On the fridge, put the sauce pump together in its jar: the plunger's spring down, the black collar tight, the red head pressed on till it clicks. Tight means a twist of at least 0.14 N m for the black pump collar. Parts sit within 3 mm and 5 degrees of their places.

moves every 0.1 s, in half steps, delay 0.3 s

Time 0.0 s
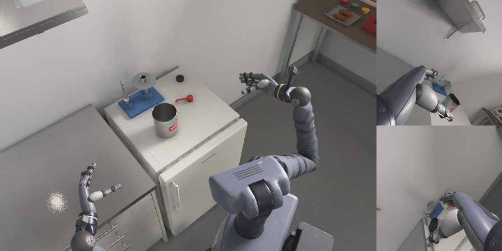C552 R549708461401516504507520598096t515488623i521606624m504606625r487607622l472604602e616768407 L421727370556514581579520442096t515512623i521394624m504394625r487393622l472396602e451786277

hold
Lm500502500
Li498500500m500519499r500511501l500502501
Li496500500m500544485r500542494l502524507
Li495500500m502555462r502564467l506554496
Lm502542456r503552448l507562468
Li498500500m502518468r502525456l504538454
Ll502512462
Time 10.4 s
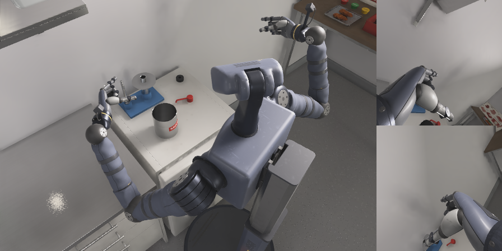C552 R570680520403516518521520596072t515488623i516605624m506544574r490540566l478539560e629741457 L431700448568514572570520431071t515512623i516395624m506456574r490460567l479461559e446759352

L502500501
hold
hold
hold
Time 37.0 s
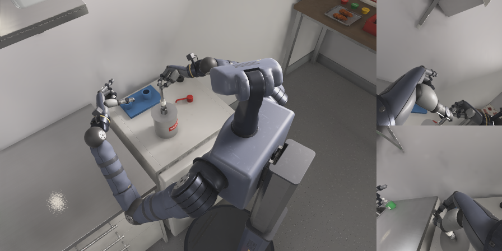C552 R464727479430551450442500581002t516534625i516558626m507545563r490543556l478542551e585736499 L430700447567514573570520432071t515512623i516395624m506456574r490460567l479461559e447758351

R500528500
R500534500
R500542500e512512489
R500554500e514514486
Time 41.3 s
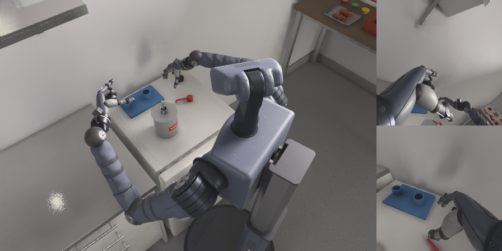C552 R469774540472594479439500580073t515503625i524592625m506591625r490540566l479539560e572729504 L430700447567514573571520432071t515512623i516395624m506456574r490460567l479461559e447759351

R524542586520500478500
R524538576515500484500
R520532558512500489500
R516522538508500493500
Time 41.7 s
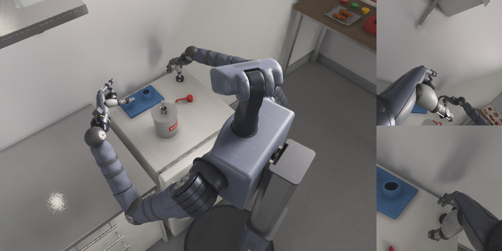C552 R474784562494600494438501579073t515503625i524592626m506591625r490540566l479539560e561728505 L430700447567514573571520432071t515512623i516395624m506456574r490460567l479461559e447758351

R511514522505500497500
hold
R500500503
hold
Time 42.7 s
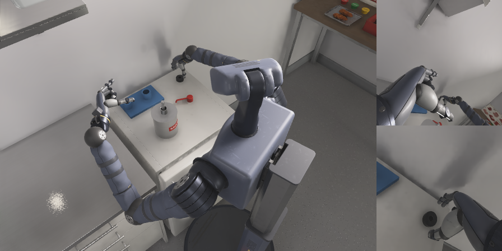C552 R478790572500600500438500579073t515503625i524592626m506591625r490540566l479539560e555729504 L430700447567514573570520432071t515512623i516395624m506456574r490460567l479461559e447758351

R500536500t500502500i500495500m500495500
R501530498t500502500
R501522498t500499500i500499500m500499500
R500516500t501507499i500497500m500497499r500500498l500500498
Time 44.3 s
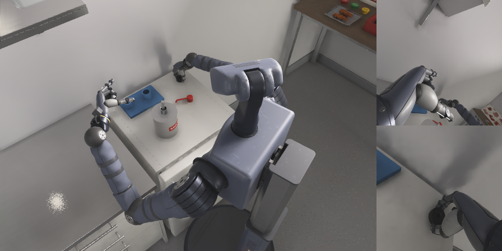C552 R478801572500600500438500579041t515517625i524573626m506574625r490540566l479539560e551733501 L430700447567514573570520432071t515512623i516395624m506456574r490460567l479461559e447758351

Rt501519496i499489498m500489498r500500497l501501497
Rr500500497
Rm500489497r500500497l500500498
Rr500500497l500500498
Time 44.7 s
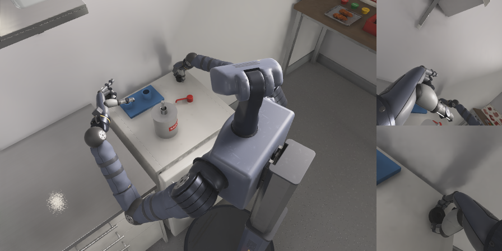C552 R478801572500600500438500579038t515521624i524574626m506575625r490540563l479539557e551733501 L430700447567514573570520432071t515512623i516395624m506456574r490460567l479461559e447758351

R500494500 Lt500492501i500508501
R501484498t501518496m499491497r500501497l500501498 L500500503t500488501i500511501
R499464494500494500500 L501504506t500488501i500512501
R497444487500482500500t501517496i499491498l500501498 L501506508t500488500i500513500
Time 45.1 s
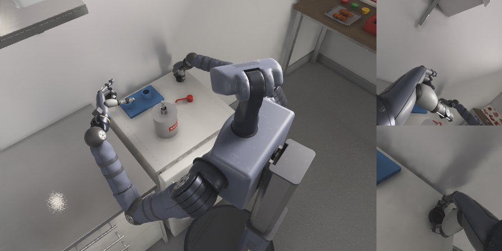C552 R478801572500600500438500579038t515520625i524573625m507574625r490540559l479540554e552733501 L430700447567514573570520432071t515512623i516395624m506456574r490460567l479461559e447759351

R494430475500472500500r499501499 L500508513499500502500t500487500i500514500
R490430461500466500500t501519496l500501499e540472517 L502512517497500500500t500487500i500513500
R486436453500462500500i499491498r499502499 L501516521497500500500t500488500i500513500
R486444450497460500500t502520495 L500520523497500500500t500489500i500505500
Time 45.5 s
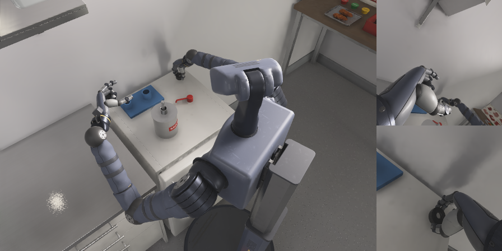C552 R478792570500600500432500573038t515520625i524573625m506574625r490541557l479541552e558730504 L430701449567514573570519432047t515497624i516412625m506456574r490460567l479461559e447759352

R486450450497460500500 L498524524496500502500i500505500
R488456452499460502500 L500530526494502501500t500498500
R488460452500460500500i498490498 L501534527493502502500t500502500i499500500
R488464452498460499500 L503536528493500502500t500491498i500510498m500500499r500500498l500499499
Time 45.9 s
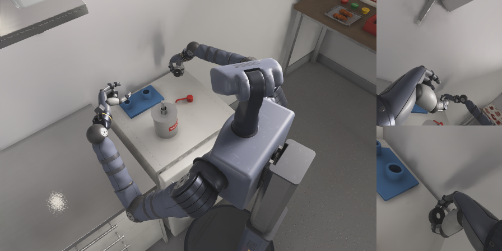C552 R475779560500600500414500551038t515520624i524573625m506573625r490542556l478542551e564725506 L430705453567516573570518431026t515482624i516425625m506457574r490460567l479461559e448759354

R486464453498460499500 L504538527493500502500t500498500i500501500m501500500r500500499l500499500
R488468454497460500500 L504540524493500502500t501490499i501510499m500500499r500500499l500500499e492496491
R489470453499460502500 L505540522493500502500t500503501i500496501m500500501r500500501l501500501e487494484
R489470453500460500500 L506542518492500501500
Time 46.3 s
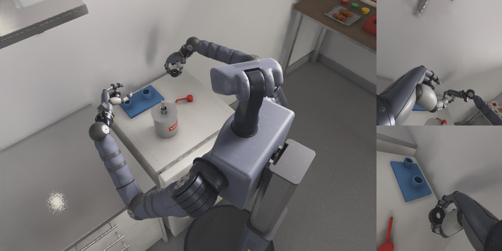C552 R472771550500600500403500524038t515520624i523573625m506574625r490542556l478542551e565723507 L431712459567520571569516430019t515477624i515430625m506457574r490460566l478461559e449759356

R489470453500460500500 L509542518490502502500i499495501
R489472453498460499500 L512542517492502504500
R489474453498460499500 L513542516492500504500
R489474453500462500500 L513542513490500502500
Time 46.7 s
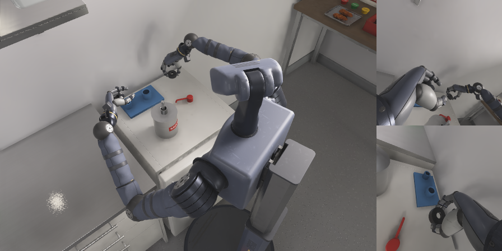C552 R470764540500600501400500495038t515520624i523573625m506574625r490542556l478542551e563722507 L432721464568525569569513428020t515477624i516428625m506457574r490460566l479461560e448759354

R489476453500462500500t500519495m501491497 L514544511490502502500
R489476450498460499500 L515544510490502502500
R490476451498460499500 L518542509492500501500
R490478451500460500500 L519542508493500502500
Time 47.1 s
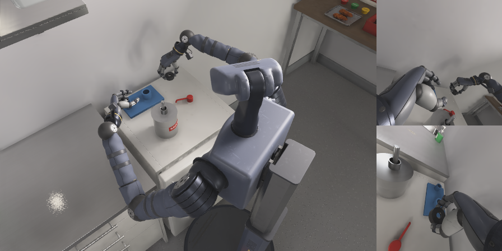C552 R468759530500600500406500466038t515520624i523573625m506574625r490542556l478542551e559721507 L435731467568531567568510427021t515479625i515427626m506457574r490460566l479461560e449760355

R490478448500460500500 L520542503492502504500
R491476447498460499500e471488497 L522542502492502504500
R491478444498460499500t502519496e471488497 L522540502493500502500
R491478444500462500500 L522540502493500502500
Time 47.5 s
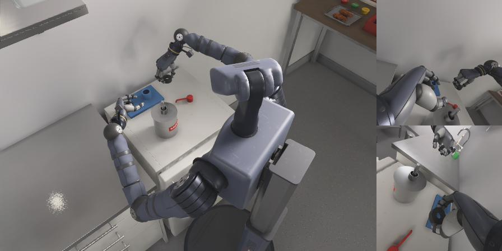C552 R465754520500600501420500440038t514520624i523573625m507574625r490542556l478542551e553720507 L438740469568536564567506426021t515479625i515427626m506457574r490460566l479461560e452762354

R491480441500462500500 L523540500493502502500
R492478440498460499500 L523538500493502502500
R493482435498460499500 L522536498494500501500
R492482430500462500500 L521532496494500501500
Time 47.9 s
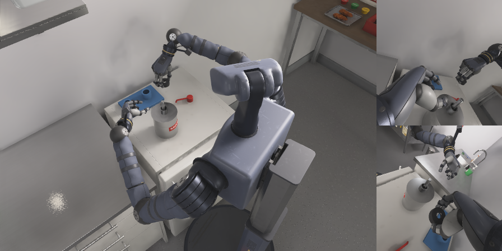C552 R463749508500600500441500419038t514520624i523573625m507574625r490542556l478542551e546718506 L443749469567541562566503425021t515479625i515427626m506457574r490460566l479461560e455764353

R496484428500464500500 L517526495
R501488432500468500500 L515522497497500500500
R502494440498474499500 L513520497
R503498451498480499500 L508514499499500502500
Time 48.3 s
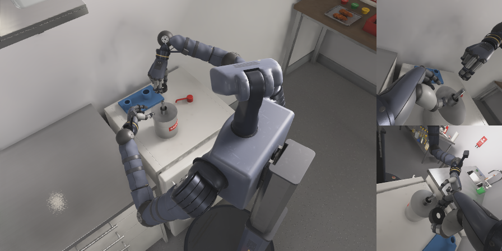C552 R462745491500600500470500405038t514520624i523573625m507574625r490542556l478542551e539718504 L448757469567544559566501425021t515479625i515427626m506457574r490460566l479461560e457766351

R504502463498486499500 L506510499
R506504474500492500500t503519496 L506508499
R504502485500496500500 L506506499
R502500494
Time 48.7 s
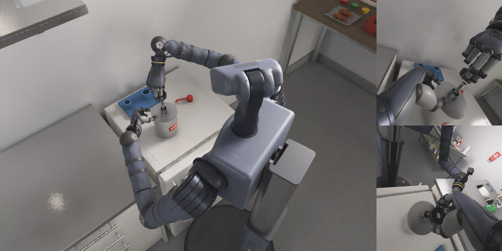C552 R462744481500600500485500401038t514520624i523573625m507574625r490542556l478542551e536719502 L450761468567545559566500425021t515479625i515427626m506457574r490460566l479461560e459767350

hold
hold
R499504502499500502500 L500502500
R500510503497500503500 L503506500
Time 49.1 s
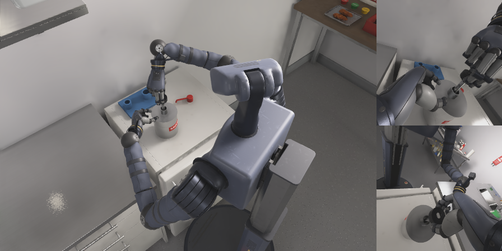C552 R463745479500600500487500401038t516520624i523573625m507573625r490542556l478542551e536720502 L451762468567545559566500425021t515479625i515427626m506457574r490460566l479461560e460768350

R500514503 L506510502
R502516501 L506510505e493494497
R500520500 L506510505e487492494
R500526500 L505510504e488494496
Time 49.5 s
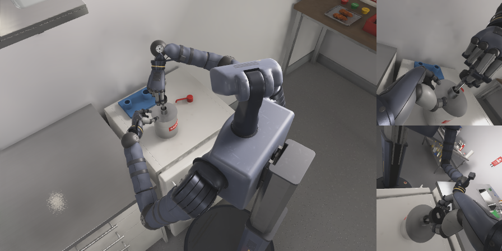C552 R463746479499600499487499401038t516520624i523573625m507573625r490542556l478542551e537721502 L451763469567545559566500425021t515479625i515427626m506457574r490460566l479461560e460768350

R498532499 L505512504
R501534498 L506512505
R501534498e508508499 L507512503
R502530501 L506512502
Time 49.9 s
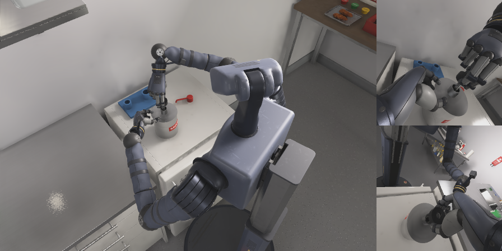C552 R463752479499600499487499401038t516520624i523573625m507573625r490542556l478542551e538723501 L452765470567545559566500425021t515479625i515427626m506457574r490460566l479461560e458767349

R502524501 L503512503
R500520500 L503516503
R498514499 L503518503497502500500
R499510502 L504520501t497500500
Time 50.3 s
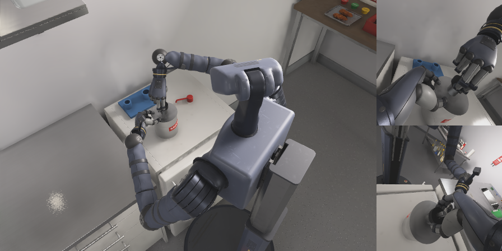C552 R463758479499600499487499401038t516520624i523573625m507573625r490542556l478542551e539725501 L453767470567545559566501425021t516479625i515428626m506457574r490460566l479461560e459767349

R499506502 L504520501i498499500
Rt500520496i499491498m499491498 L504520501t495500500
hold
Lt494501499i497498499
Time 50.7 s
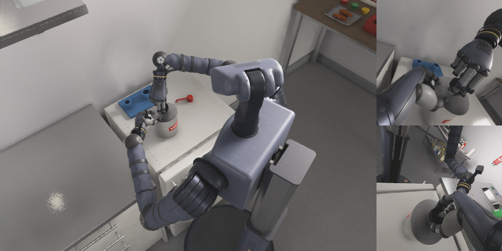C552 R463761479499600499487499401038t516520624i523573625m507573625r490542556l478542551e539726501 L453767470567544559566502425021t518479625i517428626m506457574r490460566l479461560e459767349

R499502502499502502500t501519496m500492498
R499500502497514500500t500516497i500493499m500494498 Lt493501499
R499500502498532499500t500515497i500494499 L503522503t495500500i498499500
R499502502498564499500t501513498i500495499m500495498 Lt498492499i500507499m500500498r500500498l500500499
R499502502498594499500t501512498 L504524501t499482496i501516497m500500497r500500497l500500497
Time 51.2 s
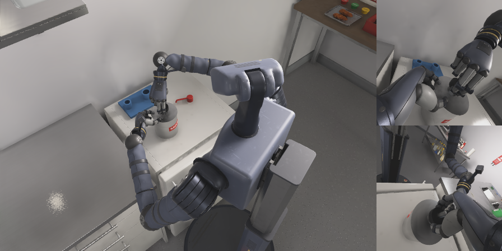C552 R463761479499600499480498402038t514519624i524572625m506573625r490542556l478542551e540727501 L453767470567544559566502425022t518479624i516427625m506457574r490460566l479461560e459767349

R499502502498606499500i499496499m500495499 Lt499474493i502523494m500500497
R499502502498606499500t502513498i499495499 Lt499484496i501518496m500500497r500500497l501500497
R500502500498602499500t502514498i499494499m500493499 Lt498499500i499505499m500500497r500500497l501499498
R500502500498600499500t502516497i499492499m500492498e535514498 Lt497510504i498493503m500500497l501499498
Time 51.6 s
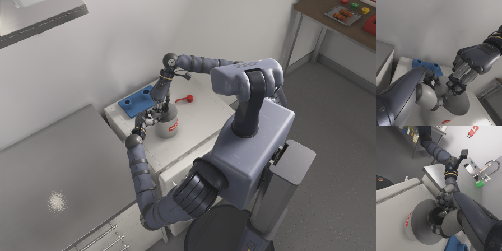C552 R463761479499600499430499428039t514519624i524573625m506574625r490542556l478542551e554729503 L453768471567544560566502425002t518464621i518438623m506457572r490460564l479461557e459767349

R500502500498600499500t502515497 Lt497513504i498490503m500500497r500500497l500500498
R500502500498602499500t503514498 Lt497513503i498488503m500500497l500500498
R497502500498604499500t503511498i499493499m500493498 L498518499t496512503i498487504r500499498
R497502500498610499500t503510499 L498518499t496510502i498487504m500499499
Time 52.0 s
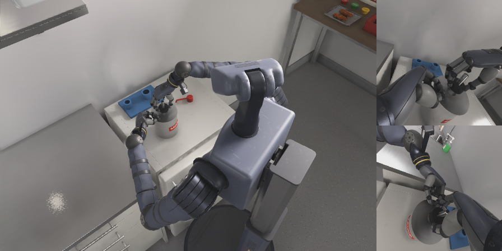C552 R463761478499600499400499504038t514521624i524573625m506575625r490542556l478542551e562732503 L454768471567544559565501424000t520464622i518444621m506457568r490460560l479460554e460768349

R498502499500602497500t501506499i499496499m500496499 Li497487504m500500501r500499501l500500501
R498502499500572497500t500501500i500499500m500499500 Lt495507501i497487503m500500503r500500502l500500502
R498502499500536497500t499499500i500501500m500501500 Lm500500504r500500503l500500503
R500502500500500497500t500498500i500502500m500502500
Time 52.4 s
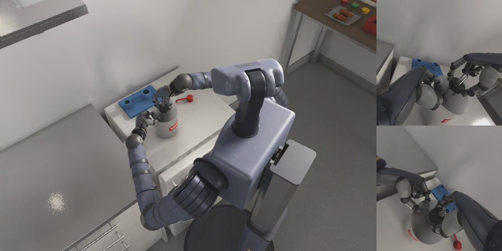C552 R463761478498600499424499565039t515520624i524574626m507575625r490542556l478542551e552739498 L454768471567544559565501424007t520471623i518442622m506456566r490459559l479460554e459768349

R500502503500464497500t500496500i500503500m500503500 Lt496505501i498488503m500500502r500500502l501501502
R499504504501424498500t500496500i500503500m500503500 Lm500500502
R499504504501400498500 Lr500500501
R499502504500392500500i500502500m500500499r500499502l500499501 Ll500500501
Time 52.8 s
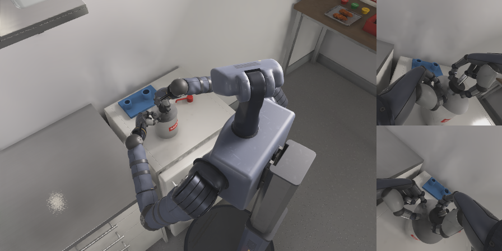C552 R463761478498600499427500568044t514518624i524576626m507578625r490542556l478542551e550739497 L454768470567544559565501424010t519473624i517440623m506456570r490459562l479460556e459768349

R499500504499392502500t501499500m500499500r500499504l500499503e541450528 Lm500500501r500500501
R498500506500396503500r501497505l501497504
R497500507500398503500r500499506l501499505
R496502505499398502500
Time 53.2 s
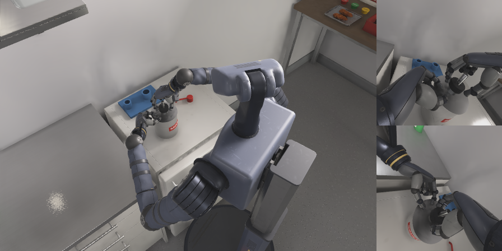C552 R463761478500600499400500499048t514515624i524579626m507579625r490541558l478541552e562731503 L454768470567544559566501424011t519474624i518440623m506456572r490459564l479461558e459767349

R496502505499398502500r500501503l500500503
R495502503499394502500i500499500r500500502
R495502503500390500500t500502500i500498500m500498500r500500502l500500502
R496502502500410500500t500505500i499494500m500495500
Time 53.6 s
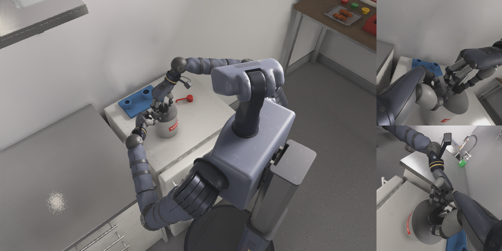C552 R463761478499600500427499431049t515515624i524579626m507579625r490540564l479539557e556728504 L454768470567544559566501424011t519474624i518439623m506456572r490459564l479461558e459767349

R497500503500442500500m500495500r500500501
R499502504500480500500t500502500i500499500m500499500
R497502503500512500500t500510499i500497499m500497499r500500499l501500499
R497502503500552497500t501521495i499492498m499493497r500500497l501500497
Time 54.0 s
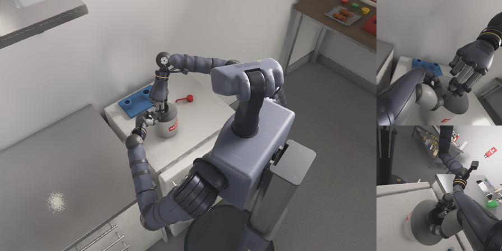C552 R463761478498600498482498402042t516517625i523574626m507575625r490540566l478539559e541726501 L454768470568544559565501424011t520474624i518439623m506456572r490459564l479461558e459767349

R499502502500590497500t502530492i499487497m499488496
R500502500498606499500t502527493i499489498r500500497e589506517
R500502500498606499500i499487497m500487496r500500497l501500498
R499502502498602499500t503522494i499489498m500489497l501501498e560506505
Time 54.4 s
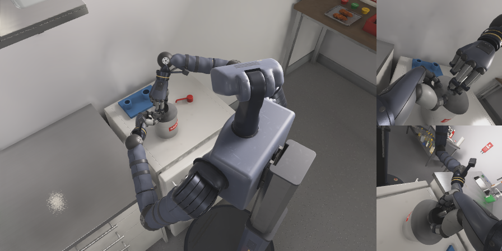C552 R463761479499600499450499413038t515520624i524573625m506574625r490540563l479539557e549728503 L454768470568544559565501424011t520474624i518439623m506456572r490459564l479461558e459767349

R497502500498600499500t503519496i499491498m500491498r500500497l500500498
R500502500498600499500t503514497i499493499m500493499l500500498
R500502500500602500500t503512498i499495499m500494499r500501497l500500498
R497502500500604497500t503509498i499495499m500495499l500501498
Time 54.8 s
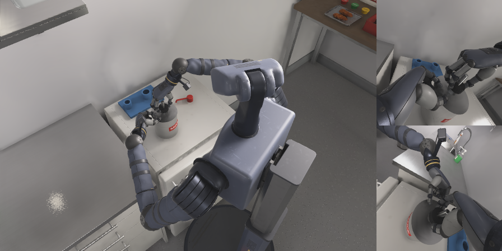C552 R463761478499600499404499471038t514520624i524573625m506574625r490540560l479540554e562729504 L454768470567544559565501424011t520474624i518439623m506456572r490459564l479461558e459767349

R497502500500608497500t503508499i499496499r500501498
R497502500500606497500t502506499m500496499
R498502499501580498500t500502500i500499500m500499500r500500501
R498502499501550498500t499500500i500501500m500501500l500499501
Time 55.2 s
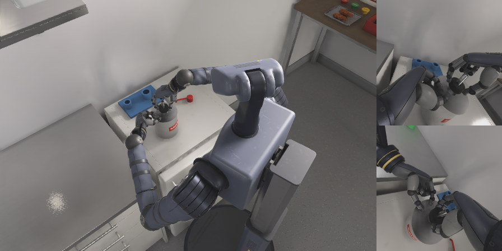C552 R463761478499600498411500545039t515520624i524574625m506575625r490541558l479541552e557734501 L454768470567544559565501424011t519475624i518439623m506456572r490459564l479461558e459767349

R499502502500524497500t500498500i500502500m500502500
R500502503t500496500i500503500m500502500
Rt500496500i500503500m500502500
Ri500503500m500502500
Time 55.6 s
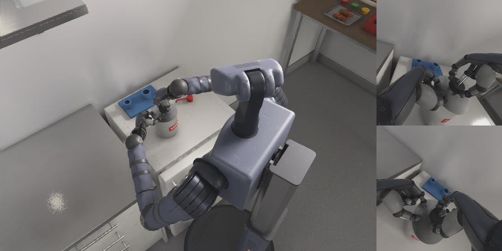C552 R463761478498600498437500578043t514519624i524576625m506578625r490541558l478540553e547738497 L454768470567544559565501424011t519474624i518439623m506456572r490459564l479461558e459767349

hold
Rt500498500i500501500r500499501l501500501
R496504505t501499500i500499500m500499500r500499504l500500503
R495504506i500499500l500500503
Rr500500504
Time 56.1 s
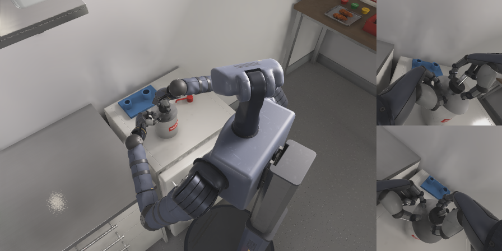C552 R463761478499600499437500578049t514515624i524579625m506580625r490541559l478540553e547738497 L454768470567544559565501424011t520474624i518439623m506456572r490459564l479461558e459767349

Rr500501503l500500502
Rr500500502
Rr500500502l500500502
R497504503500496500500
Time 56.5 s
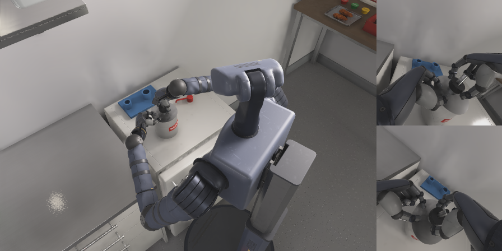C552 R463761478499600499437500578048t515515624i524578625m506579625r490540564l478540556e547738497 L454768470567544559565501424011t520474624i518439623m506456572r490459564l479461558e459767349

R499504504500482500500l501500502 L499522502
R502502504500460500500
R501502506500426500500 L499524502
R499502504502400501500
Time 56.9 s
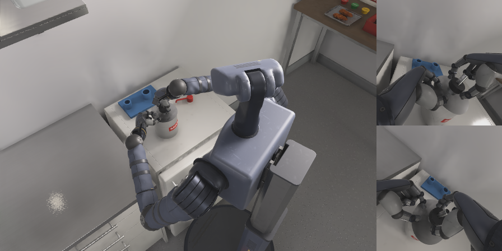C552 R463761478499600499433500574048t515515624i524578625m506579625r490540565l478539558e548738497 L454768470567544559565501424011t520474624i518439623m506456572r490459564l479461558e459768349

R499502504500390503500
R496500505499392502500e543454527
R495500506499398502500
R495500506499404504500
